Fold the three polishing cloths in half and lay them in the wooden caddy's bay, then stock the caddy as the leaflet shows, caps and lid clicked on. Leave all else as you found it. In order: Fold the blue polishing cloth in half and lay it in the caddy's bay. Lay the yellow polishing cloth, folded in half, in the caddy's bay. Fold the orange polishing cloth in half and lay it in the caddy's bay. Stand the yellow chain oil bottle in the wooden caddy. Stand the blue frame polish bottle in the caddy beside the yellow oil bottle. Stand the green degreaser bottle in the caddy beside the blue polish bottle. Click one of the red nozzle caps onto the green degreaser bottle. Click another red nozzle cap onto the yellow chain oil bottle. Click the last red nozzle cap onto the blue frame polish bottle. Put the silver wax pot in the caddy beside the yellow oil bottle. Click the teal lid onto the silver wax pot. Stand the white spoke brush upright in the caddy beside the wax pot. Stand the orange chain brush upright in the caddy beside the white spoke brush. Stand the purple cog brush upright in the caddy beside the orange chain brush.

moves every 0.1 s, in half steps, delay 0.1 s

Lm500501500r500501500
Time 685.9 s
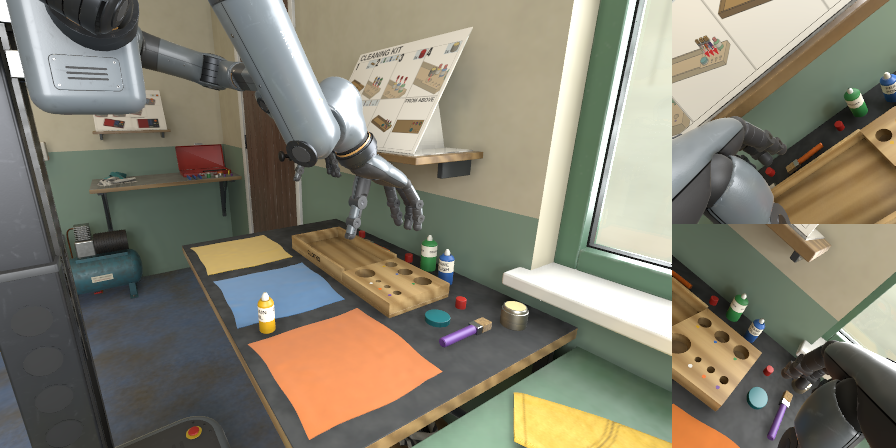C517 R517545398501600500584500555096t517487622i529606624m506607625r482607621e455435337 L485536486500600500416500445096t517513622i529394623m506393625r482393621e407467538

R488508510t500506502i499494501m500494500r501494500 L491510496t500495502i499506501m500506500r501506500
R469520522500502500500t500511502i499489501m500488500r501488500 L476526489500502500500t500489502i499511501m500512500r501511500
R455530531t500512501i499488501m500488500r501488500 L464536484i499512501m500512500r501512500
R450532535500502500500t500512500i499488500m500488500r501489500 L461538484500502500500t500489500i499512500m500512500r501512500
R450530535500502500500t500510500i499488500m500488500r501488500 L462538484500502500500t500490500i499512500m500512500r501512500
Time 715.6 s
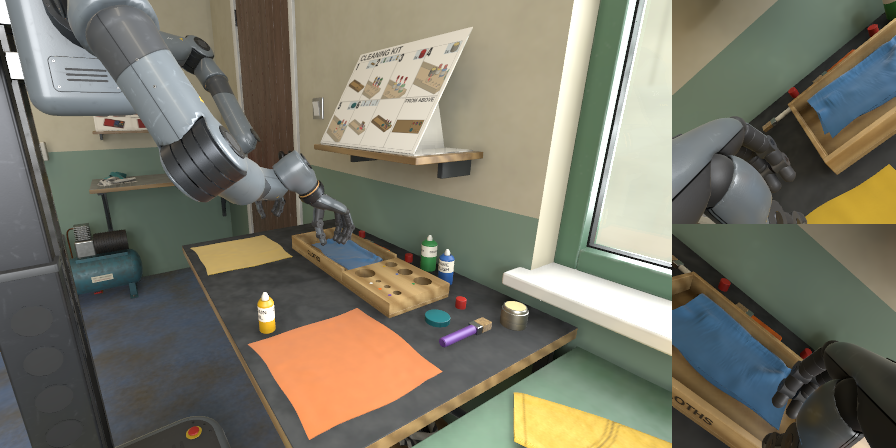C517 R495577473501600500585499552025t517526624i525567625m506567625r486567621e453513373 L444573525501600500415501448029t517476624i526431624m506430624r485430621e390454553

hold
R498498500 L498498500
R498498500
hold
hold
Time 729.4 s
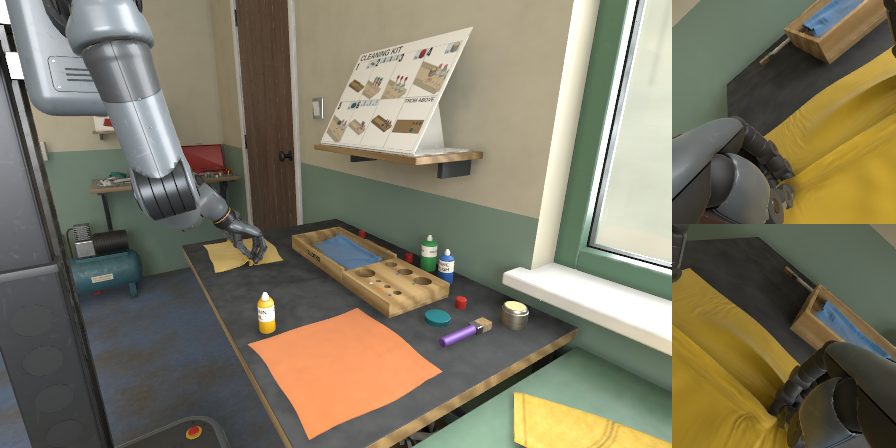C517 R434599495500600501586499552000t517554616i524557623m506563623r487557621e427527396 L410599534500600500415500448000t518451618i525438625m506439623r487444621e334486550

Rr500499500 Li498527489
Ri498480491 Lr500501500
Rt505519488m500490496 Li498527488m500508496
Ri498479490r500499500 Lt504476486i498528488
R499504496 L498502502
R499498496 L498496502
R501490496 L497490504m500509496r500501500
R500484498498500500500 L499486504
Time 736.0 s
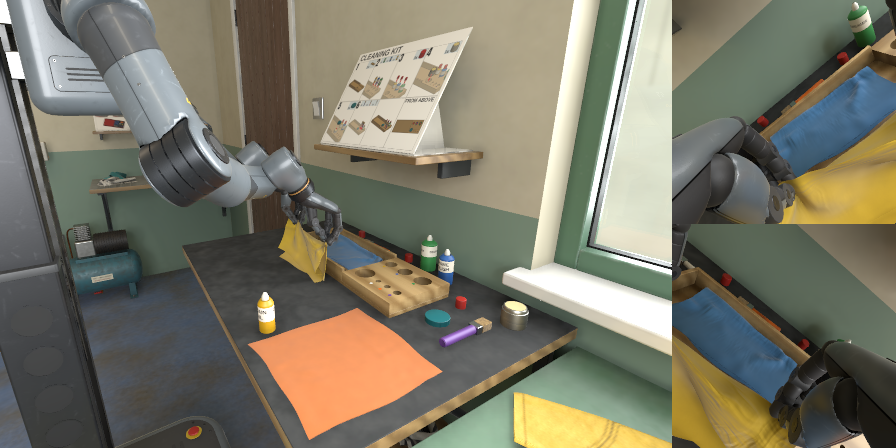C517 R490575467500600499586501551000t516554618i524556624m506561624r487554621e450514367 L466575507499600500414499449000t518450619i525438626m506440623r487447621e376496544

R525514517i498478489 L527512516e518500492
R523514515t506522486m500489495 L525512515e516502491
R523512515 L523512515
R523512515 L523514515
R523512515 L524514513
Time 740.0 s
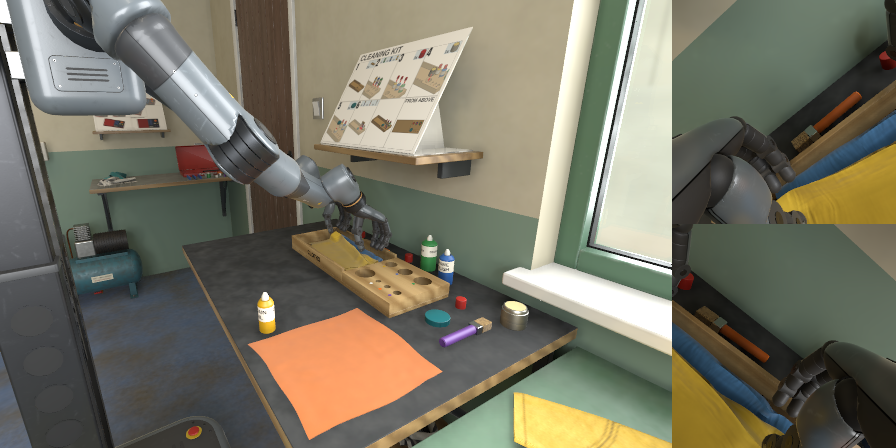C517 R521586486500600500586500551027t517525623i525569625m506569625r486568621e461512397 L498586526500600500414500449028t517476623i525431624m506431624r485431621e398497529

R489482492 L489482494
R482484488 L482484486
R477486485e500500469 L475486485e483492521
R473488480 L471490482e483492521
R471492482 L473492482
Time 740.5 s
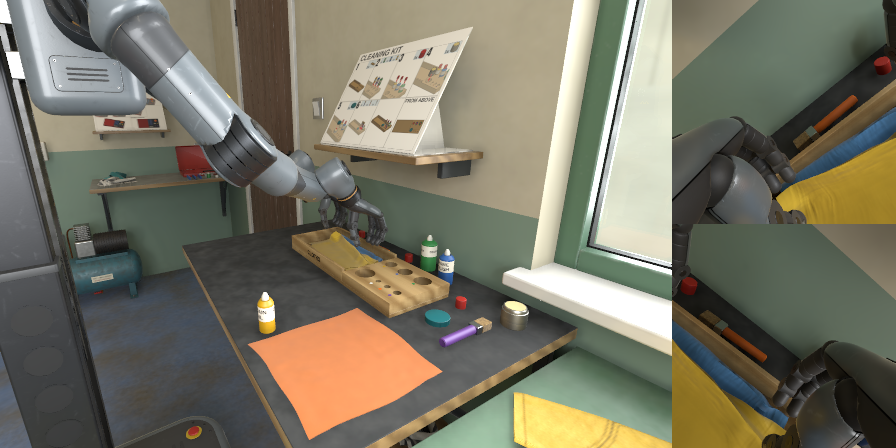C517 R517582484500600500586500551027t517525623i525569625m506569625r486568621e461512391 L494582523500600500414500449027t517475623i525432624m506431624r485431621e394495534

R482496488 L482498488
hold
hold
hold
hold
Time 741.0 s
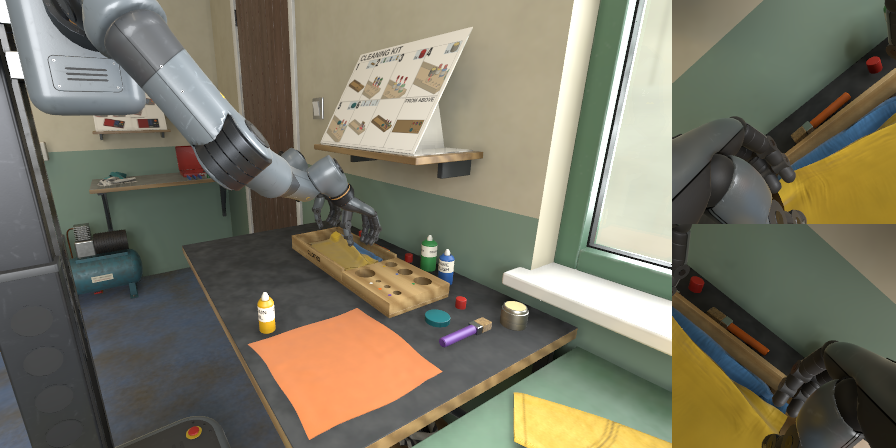C517 R513581481500600500586500551027t517525623i525569625m506569625r486568621e460512387 L490581521500600500414500449027t517475623i525432624m506431624r485431621e391495536

hold
R494510501500502500500 L498508500500502500500
R490520500500504500500 L498518502500504500500
R488524500500504500500 L497524504500506500500
R487522501500506500500 L497524504500506500500
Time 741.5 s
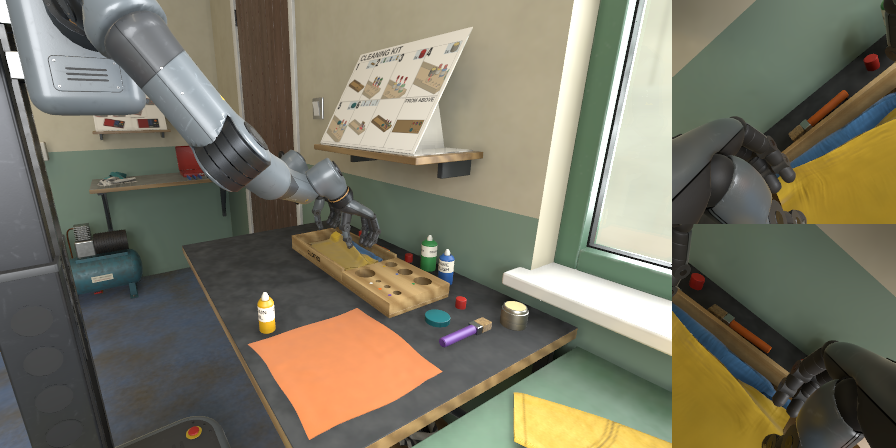C517 R513583481500600500587500550027t517525623i525569625m506569625r486568621e459513388 L490582521500600500413500450027t517475623i525432624m506431624r485431621e391495536

R486524499500506500500 L497522504500506498500
R486522499500506498500 L498520502500506498500
R488522500500506498500 L495522503500506500500
R488522500500506500500 L495524503500506500500
R488524500500506500500 L497524504500506500500
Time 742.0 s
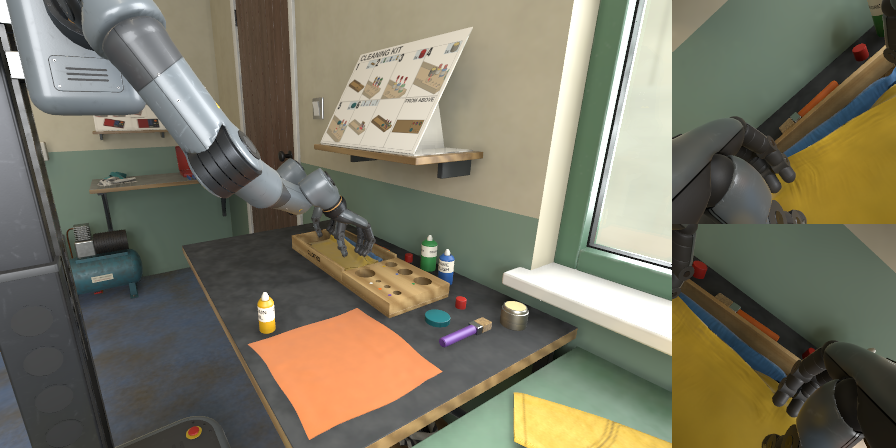C517 R509589481500600500590500545027t517525623i525569625m506569625r486568621e455516390 L489589522500600500410500456027t517475623i525432624m506431624r485431621e391498534

R490522500500506500500 L498522502500506500500
R494512499
L500502502
L500500500
R500500500 L500500500
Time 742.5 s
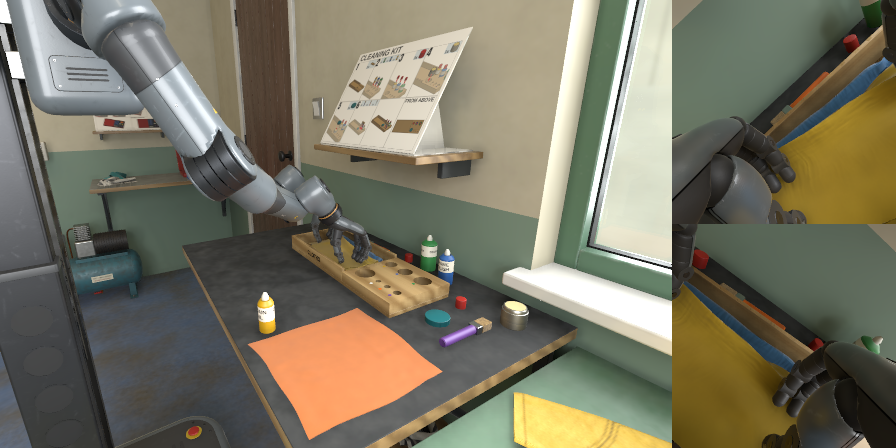C517 R507594481500600500591500541027t517525623i525569625m506569625r486568621e452518391 L489593522500600500409500459027t517475623i525432624m506431624r485431621e391500532

hold
hold
hold
L502500502
hold
hold
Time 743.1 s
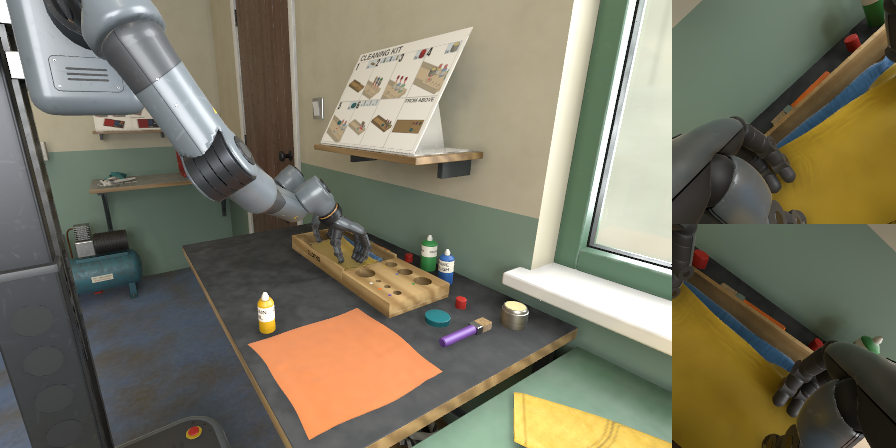C517 R507594481500600500591500541027t517525623i525569625m506569625r486568621e452518391 L489594523500600500409500459027t517475623i525432624m506431624r485431621e391500532

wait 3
R500502500 L498502498
hold
L500502500
R500502500
L500502500
R498502500
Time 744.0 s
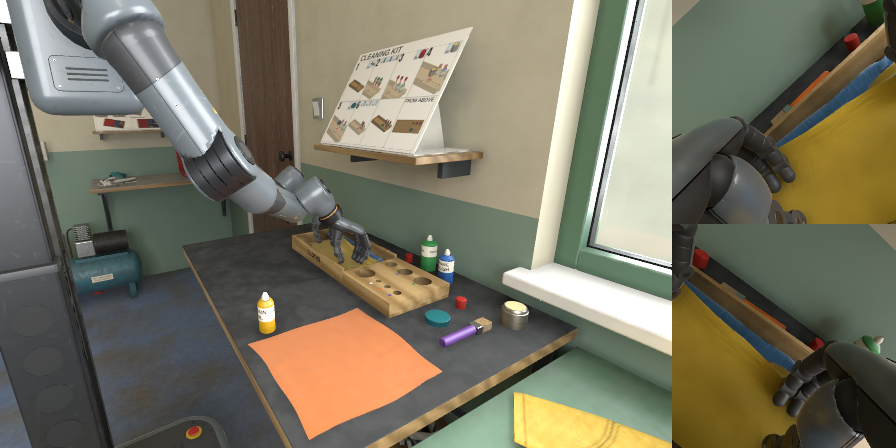C517 R507594481500600500591500541027t517525623i525569625m506569625r486568621e452518392 L489594523500600500409500459027t517475623i525432624m506431624r485431621e391500532

L500502500
R500502500 L500502500
R500502500 L498502500
R500502500 L498502498
L500502500
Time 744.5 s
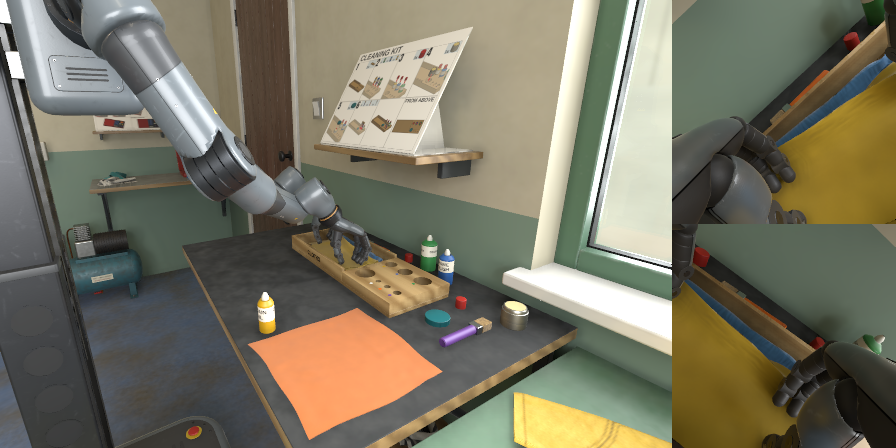C517 R507595481500600500591500541027t517525623i525569625m506569625r486568621e452518392 L489595523500600500409500459027t517475623i525432624m506431624r485431621e391500531

hold
hold
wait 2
R500500500 L500502500
R500502500
hold
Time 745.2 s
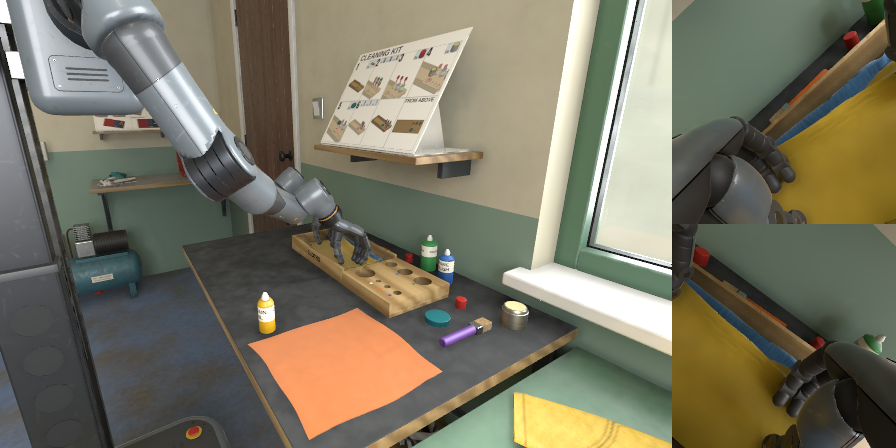C517 R507595481500600500591500541027t517525623i525569625m506569625r486568621e452518392 L489595523500600500409500459027t517475623i525432624m506431624r485431621e391500531

R500502500 L498502500
hold
R500502500 L500502500
hold
R500502500 L500502500
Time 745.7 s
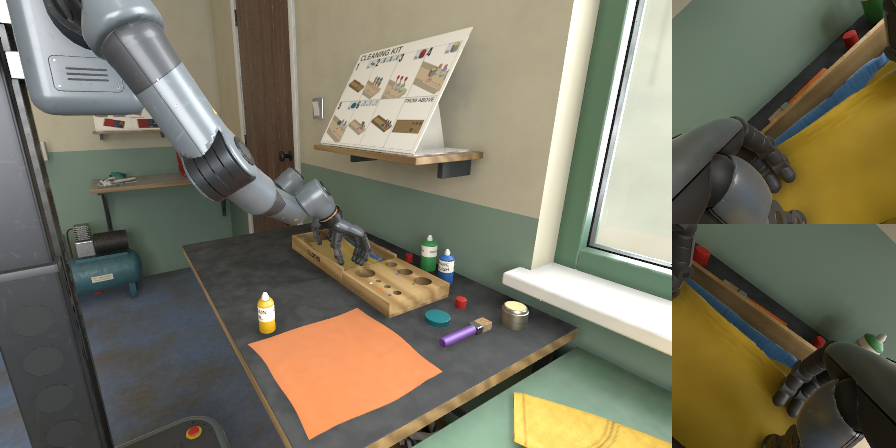C517 R507596481500600500591500541027t517525623i525569625m506569625r486568621e452518392 L489596523500600500409500459027t517475623i525432624m506431624r485431621e391501531

hold
R498502500 L500502500
hold
R500502500
hold
L500502500
Lm500500501
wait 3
R502502498500498500500 L500502498500498500500
R506502499500496500500 L499502496500496500500
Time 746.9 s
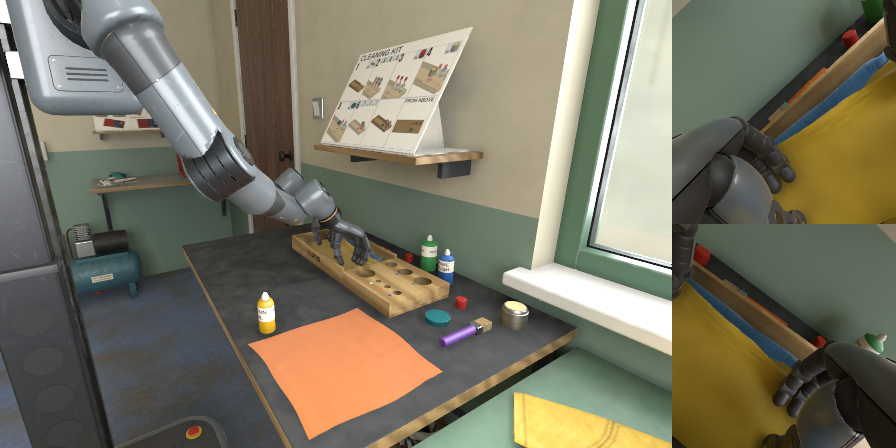C517 R507596481500600500591500541027t517525623i525569625m506569624r485568621e452518392 L489596523500600500409500459027t517475623i525432624m506432625r485431621e391501530

R508502500500494500500 L499502496500494500500
R508502500500494500500 L499502496500494500500t500500501
R508502500500494500500 L499502494500494500500
R509500498500494500500 L499502494500494500500
R509502498500494502500 L501502494500494500500t500501500
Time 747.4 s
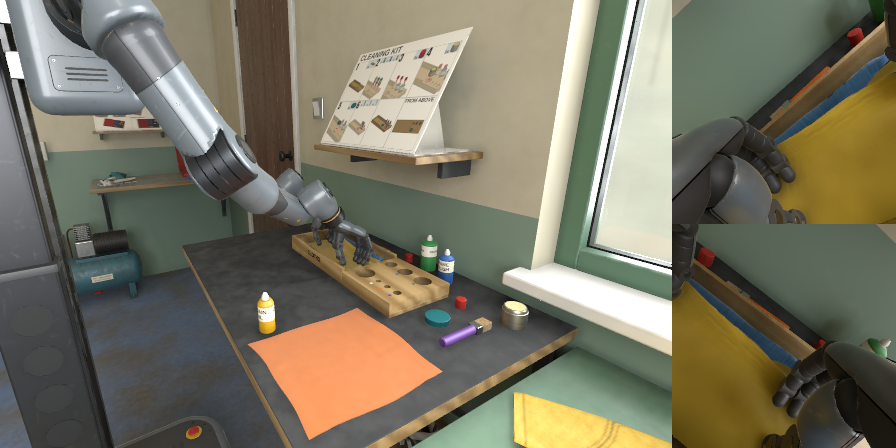C517 R509596481501600500589499546027t517525623i525568625m506568624r486568621e453517392 L489596522500600500411500454026t516474624i525432624m506431625r485431621e391502530

R506502501500496502500 L501502494500496500500m500500499
R504500501500498500500m500501501
L500502498500498500500t501501500
R502502500i500501500
Rm500502500
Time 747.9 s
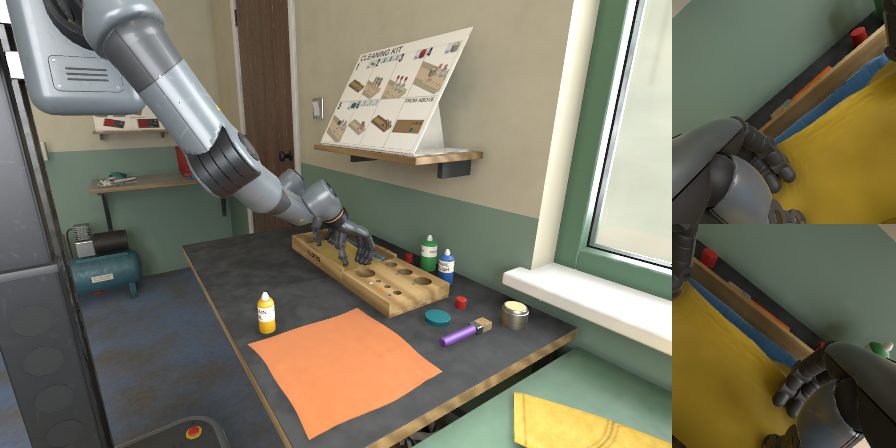C517 R510596481500600500587500549027t517525623i525568625m506568625r486568621e454516392 L488596521500600500413500451026t516475624i525432624m506431624r485431621e391502529

Lt501502500
R500498500 L500498500
R500484500m500502501 L500484500
R500470498m500501501 L500470500
R498464498m500499500 L500462500t500499500
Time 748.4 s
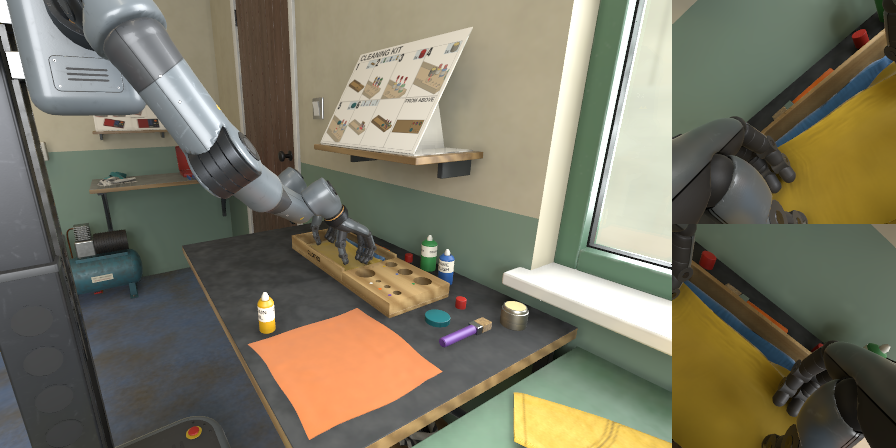C517 R510593481500600500587500549028t517525623i526569625m506570625r486568621e455516391 L488593521500600500413500451028t517476624i525432624m506431624r485431621e391502530

R499464496 L498464498
R500468490 L499468496t499499500
R503472478 L500472492
R507478458 L501480484498500502500
R510482441500498500500 L503488474497498504500e512492500
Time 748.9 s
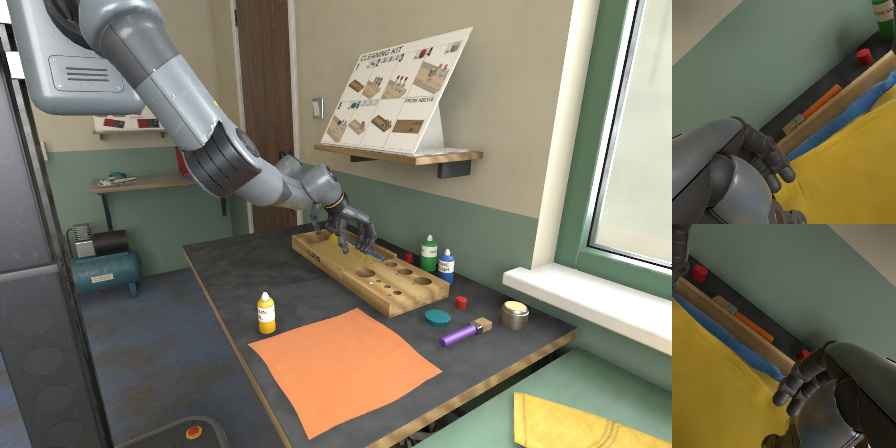C517 R510585477500600500587500549028t517525623i526569625m506569625r486568621e456515385 L488585519500600500413500451027t517475624i525432624m506431624r485431621e389499535

R513486429 L505494468499498504500
R516486424500498500500e506474432 L505496468499498504500
R515488419 L503496468497498504500
R512490421500496502500 L503496468497498504500
R512488421 L503496468497498505500
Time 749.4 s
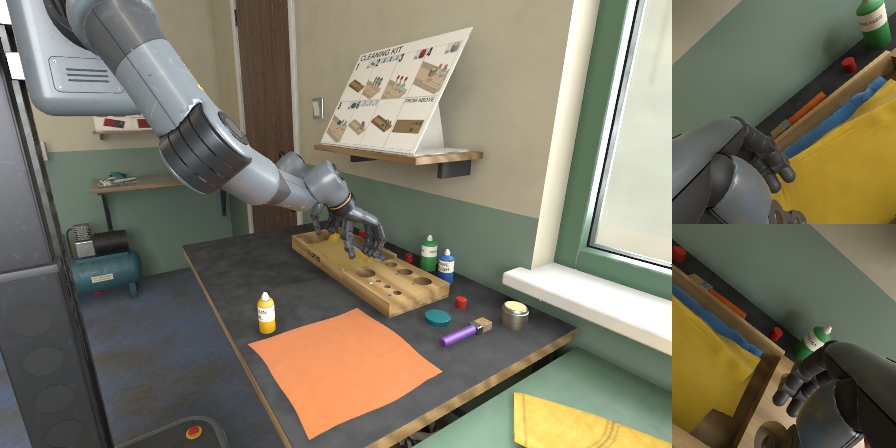C517 R514581457500600500586500550028t517525623i526569625m506569625r486568621e456509367 L489583511497600498414496450027t517475624i525432624m506431624r485431621e392498533

R514488423500498500500 L505496468497498505500
R514490423500498500500 L505496468497498504500
R514490421 L503496468499498504500
R515488419500498500500 L503496466497498504500
R514488421500498500500e496448452 L505496468497498504500
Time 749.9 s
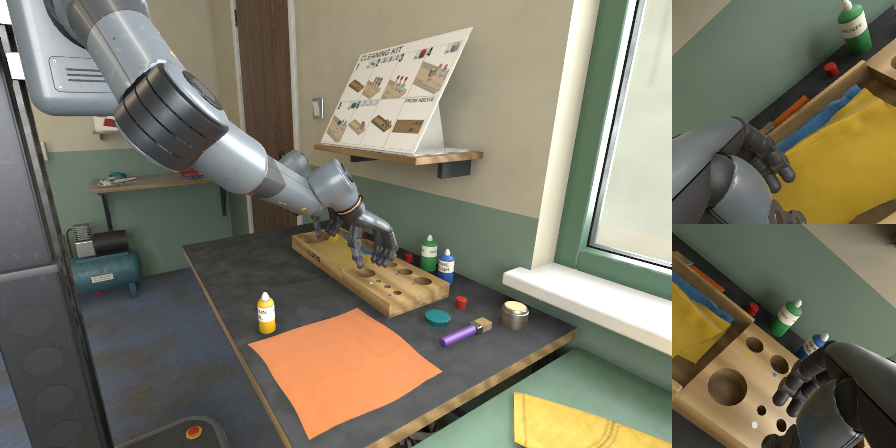C517 R517577435500600500585500552028t517525623i526569625m506569625r486568621e454499350 L490582502492600495415491448027t517475624i525432624m506431624r485431621e396499529

R512488423 L503496468497498504500
R514488421500498500500 L504496470497498504500
R514490421 L505496468497496504500
R513490429500498502500 L504496472
R507494458 L502498482500500502500
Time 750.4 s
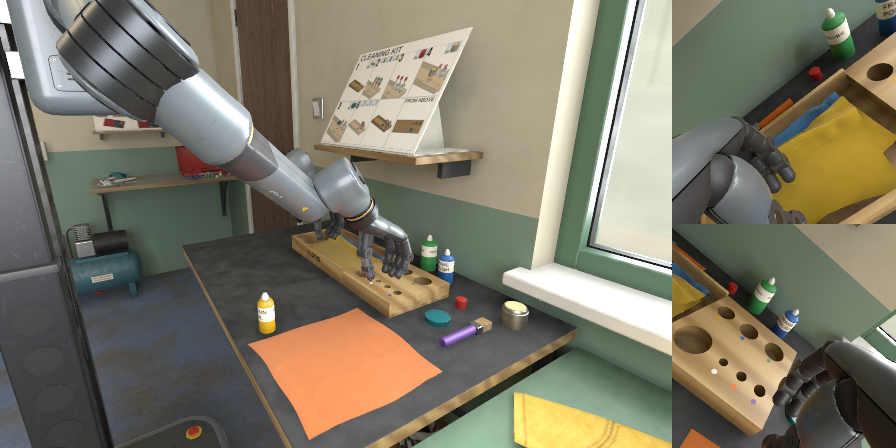C517 R521574416501600500584499554028t517525623i526569625m506569625r485568621e451485338 L491581494489599493417487446027t517475624i525432624m506431624r485431621e399500524

R503496486
R500500500498500500500
hold
hold
hold
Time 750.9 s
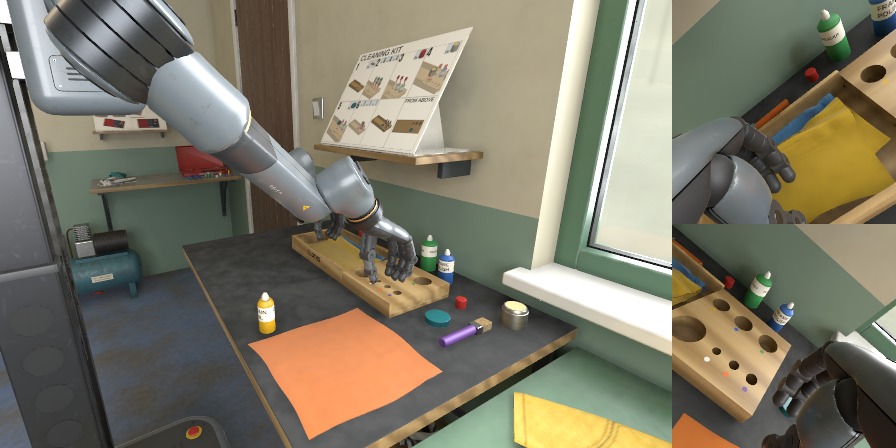C517 R521574410500600500584500555028t517525623i526569625m506569625r486568621e451482336 L491581492488599493417486446027t517475624i525432624m506431624r485431621e400500523

Re503498496 L500498498e502500509
R498498500e503500495 L500498500e503506513
Re504502493 Le500514512
R500498500e504502493 L500498502e500518512
Re506502493 Le499520514
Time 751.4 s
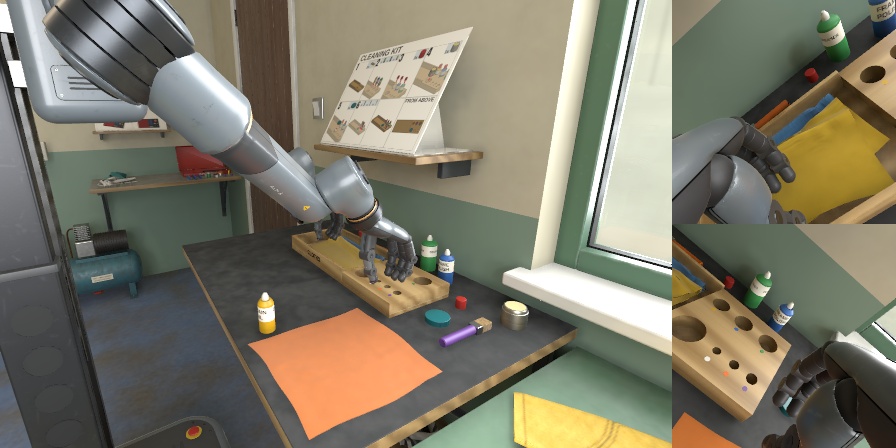C517 R521573410500600500584500555028t517525623i526569625m506569625r486568621e452482335 L491581492489599493417486446027t517475624i525432624m506431624r485431621e400502525

Re506502493 Le499524514
Re506502493 Le499526514
Re506500493 Le501526515
Re505500495 Le501526515
Re505498495 Le501528513
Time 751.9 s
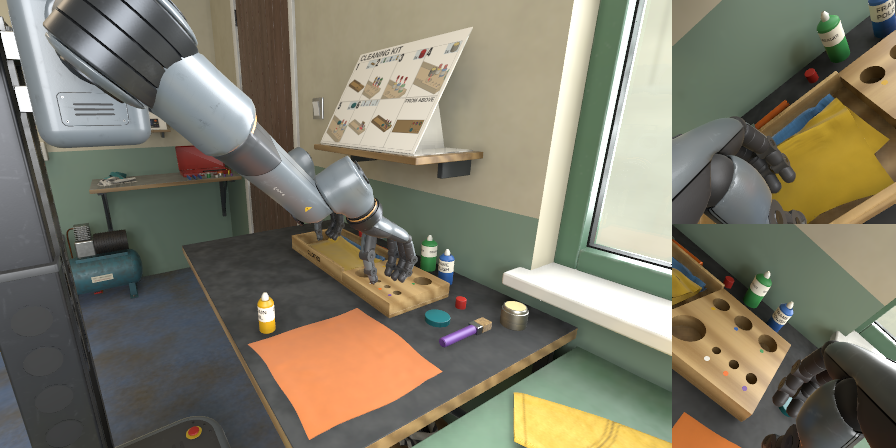C517 R521573410500600500584500554028t517525623i526569625m506569625r486568621e453483333 L491581492489599493417486446027t517475624i525432624m506431624r485431621e400508529

Re505498497 Le502528511
Re504496499 Le502526511
R500500500e504496501 Le502522509
Re504496501 L500500500e502520509
R500500500e502494502 Le503518507
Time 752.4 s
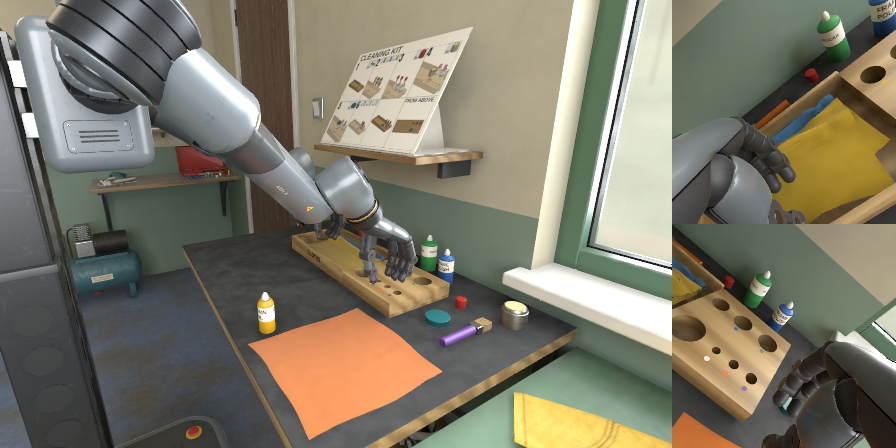C517 R521573410500600500584500555028t517525623i526569625m506569625r486568621e454482333 L491581492489599493417487446027t517475624i525432624m506431624r485431621e400516532

Re502496502 L498502500e501516504
R500500500 Le502510502
hold
hold
hold
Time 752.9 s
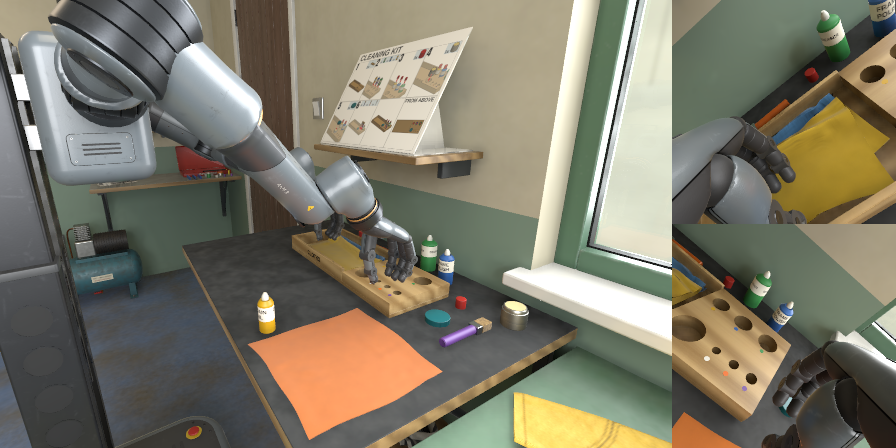C517 R521573410500600500584500555028t517525623i526569625m506569625r486568621e455481333 L491581492489599493417486446027t517475624i525432624m506431624r485431621e400519533

hold
Lt501500500i500499500
Lt515494500i501489501m500495502r500499500
Lt539476493i503464498m500474505r499488502
Lt549457478i506442485m500443497r496461499
Lt535444462i506445475m500432482r495445490
Lt502443457i504466479m500448475r494441474
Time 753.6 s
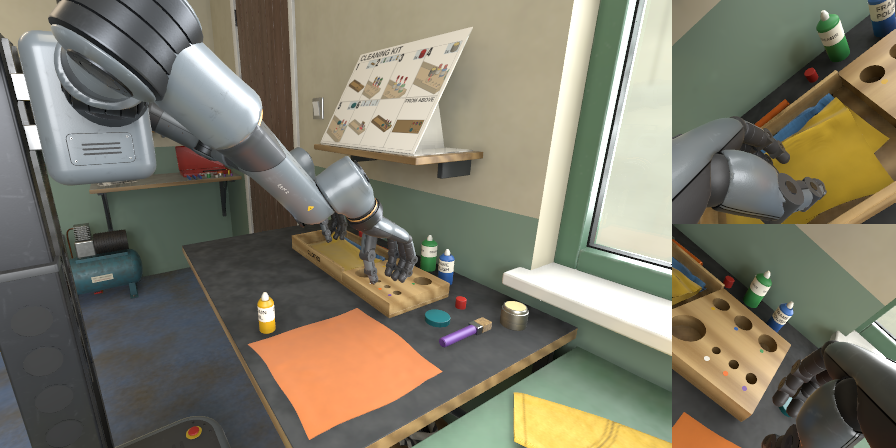C517 R521573410500600500584500555028t517525623i526569625m506569625r486568621e455481333 L491581491488599493417486446039t556454617i529395622m506402629r484415623e400519533

Lt486462471i502486488m500477484r496463477
Lt491486490i501494494m500490491r499490492
Lt496500502i499509508m500503503r500502501
Lt497514510i496535522m500544519r503526516
Lt488527512i493567524m500590505r506567513
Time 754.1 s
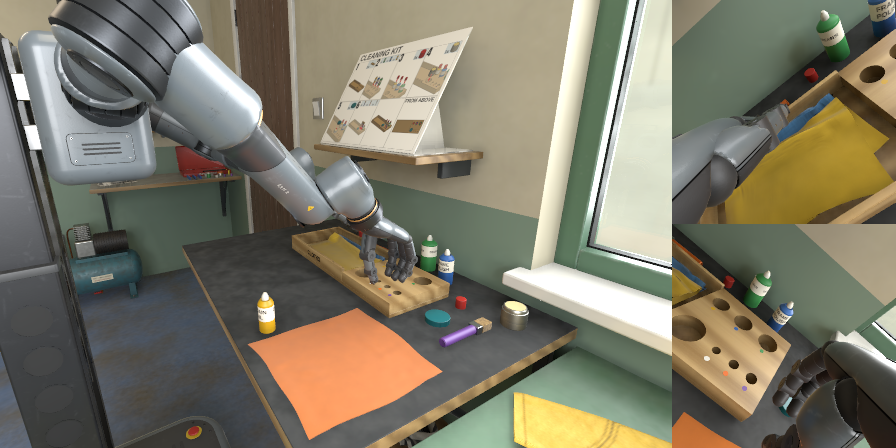C517 R521574410500600500584500555028t517525623i526569625m506569625r486568621e455481333 L491581491489599493417486446026t562401577i532364604m506351606r479362603e400519533

Lt477539507i493574511m500592466r508591479
Lt468542496i495548500m500556455r505569453
Lt476529495m500517469r502529457
Lt487516495i500504499
Lt491507495i500497501m500501494r500501493
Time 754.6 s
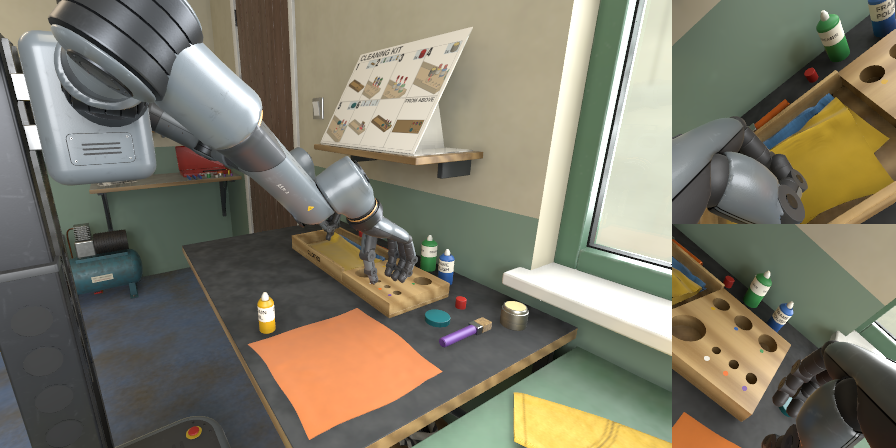C517 R521574410500600500584500555028t517525623i526569625m506569625r486568621e455481333 L491581491489599493417486446000t535448587i523456623m506456581r487460575e400519533

L502502498t492506496i500496501m500500495r500500495
L511506486497500504500t493505494i501493502m500500497
L518508471494502507500t493506495i501491504
L524510464494502507500t493506496i501488506
L524512462496502507500t494505495
